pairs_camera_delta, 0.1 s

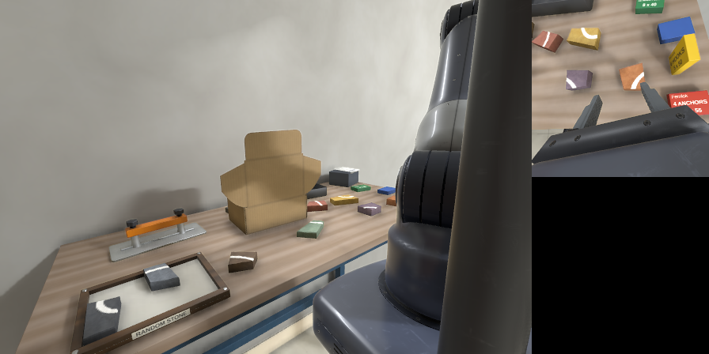R 500 35 846, -36 71 60, 74 -18 65, 72. Base. Camera 322, -5 -98 -21

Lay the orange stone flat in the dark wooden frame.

position x=+21 y=+6 z=+17 rotation rx=+1.7 ry=+3.9 rz=+1.8
